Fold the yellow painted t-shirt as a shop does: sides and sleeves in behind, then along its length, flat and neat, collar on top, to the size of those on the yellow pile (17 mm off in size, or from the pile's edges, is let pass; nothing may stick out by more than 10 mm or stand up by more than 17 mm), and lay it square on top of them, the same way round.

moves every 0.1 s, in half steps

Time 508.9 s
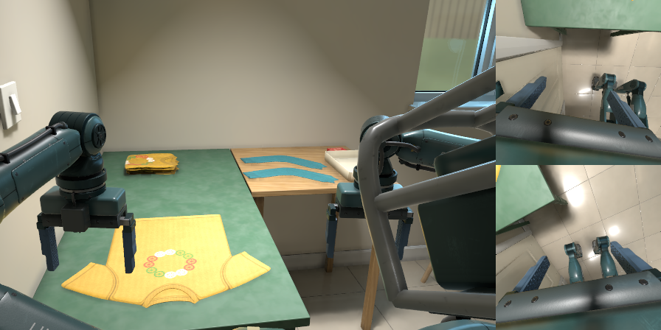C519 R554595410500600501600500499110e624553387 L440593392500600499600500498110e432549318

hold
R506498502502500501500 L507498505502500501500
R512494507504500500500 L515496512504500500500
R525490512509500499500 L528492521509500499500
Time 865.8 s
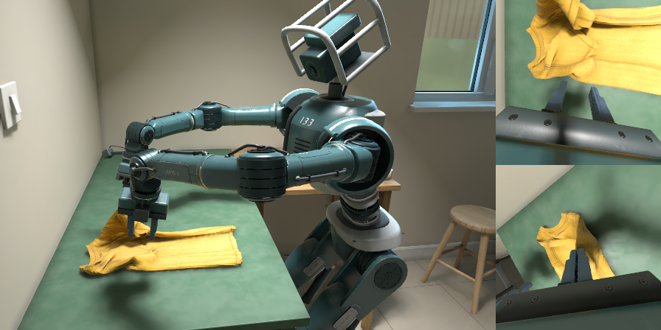C519 R416625515479593469500531595002e471575594 L437628479482595524598517507040e507563423

L455506513498504510500
L455508513496504509500
L456512513496504509500
L456514515498504510500e479508528
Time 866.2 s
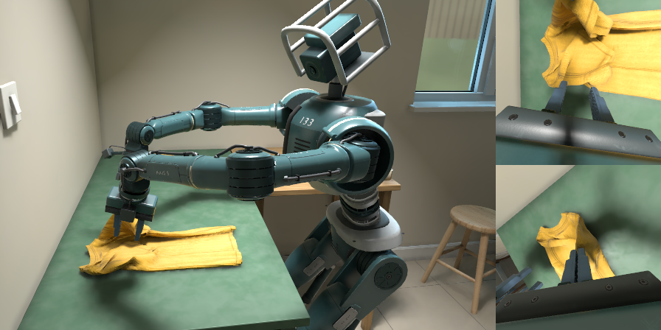C519 R416625515479593469500531595002e471575594 L427630482476594523597524504040e502565428

L456516513498502512500e479508528
L458518514496502511500e480508529
L459522517496504509500
L461522517496504509500
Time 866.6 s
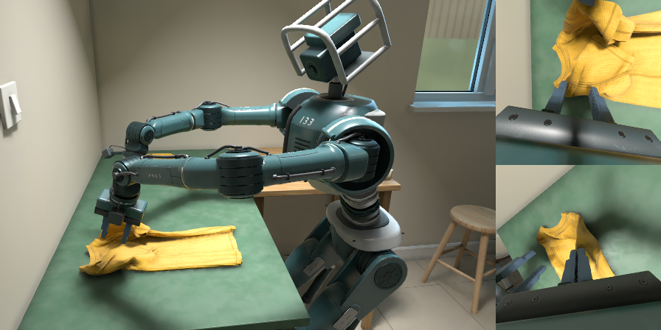C519 R416625515479593469500531595002e471575594 L418634485470593522595531500040e498567435

L465520514499502508500
L472514511500502506500
L483510506498502506500
L492504503
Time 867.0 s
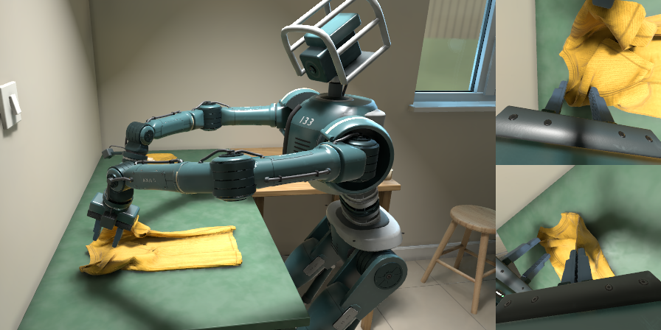C519 R416625515479593469500531595002e471575594 L412637487466592521593535498040e495571440

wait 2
L500500500
hold
L501502498501500498500
L502506494
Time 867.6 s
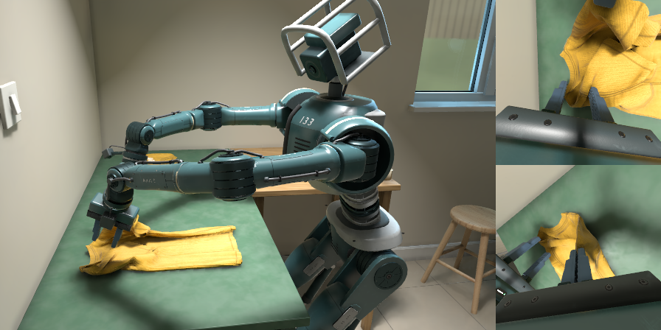C519 R416625515479593469500531595002e471575594 L412637487466592521593536498040e495571440

L505512493501500496500
L505514491500502494500
L505516491500502494500
L504516495501500496500
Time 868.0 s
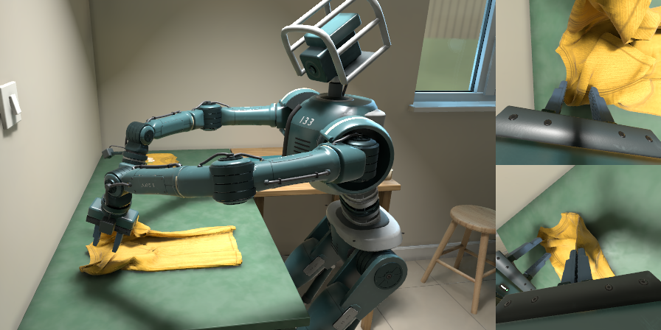C519 R416625515479593469500531595002e471575594 L413640486469593522595532498040e495573440

L502518494501500498500
L502518494501500498500
L501518496
L501518498
